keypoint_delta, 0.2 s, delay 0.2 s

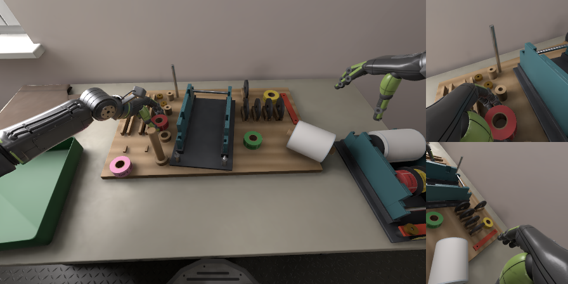R 354 324 389, -4 100 6, -43 -8 90, 96, tips 15 -12 123, 21 106 124, 4 106 126, -12 107 122, -28 105 102. L -189 508 493, 43 90 1, 3 -1 -100, 50, tips 15 -13 124, 24 -78 125, 6 -79 125, -10 -41 58, -21 -39 53. Base. Head 0 52. Camera 546, 0 78 62, 100 0 0

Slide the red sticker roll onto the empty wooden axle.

R500500500t500499500i500499500m500500500r500499500l500500499 L502456491500500514501500485t501479496i499511498m500511497r499499498l500499499 B500500500
